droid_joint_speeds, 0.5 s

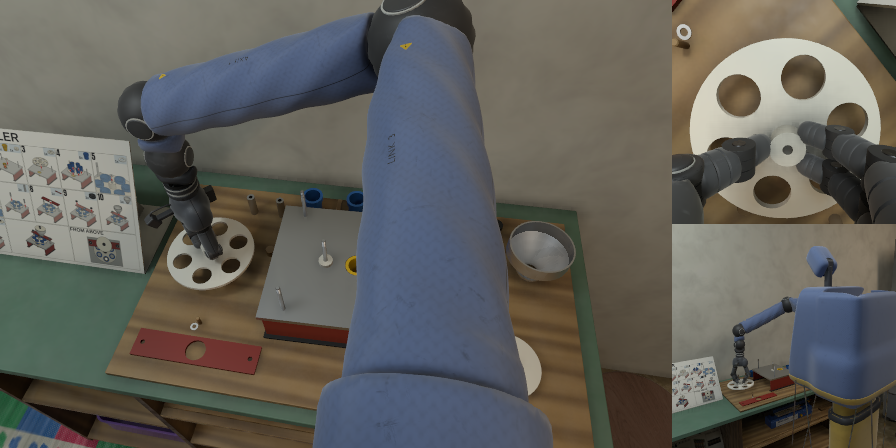R joints 92 8 -112 93 -68 1 140, 714 113 85, 0 1 -100, 82 57 1, 21, tips 0 -22 175, 15 21 177, -15 22 177. Torso joints 836. Camera 141 -215 907, 61 6 -79, 4 -100 -4

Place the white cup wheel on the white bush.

[0.18, 0.12, 0.04, 0.20, -0.06, 0.11, -0.16, 0.96, 0.000, 0.012, -0.006, 0.000, -0.008, -0.004, 0.000, -0.009, -0.004, 0.000]
